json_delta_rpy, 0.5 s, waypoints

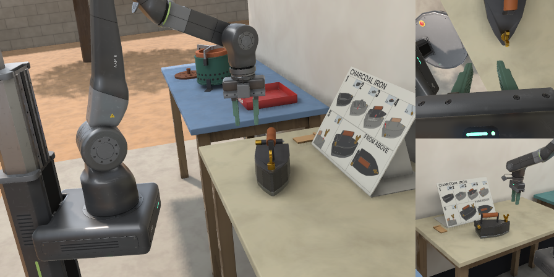R 446 96 1035, 0 0 -100, 100 -8 0, 40. Camera 418 -1144 1469, -6 93 -36, 99 3 -10

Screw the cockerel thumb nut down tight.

{"arm": {"position": {"x": -7.6, "y": -0.9, "z": 2.9}, "rotation": {"roll": -0.1, "pitch": 0.2, "yaw": 0.0}}}
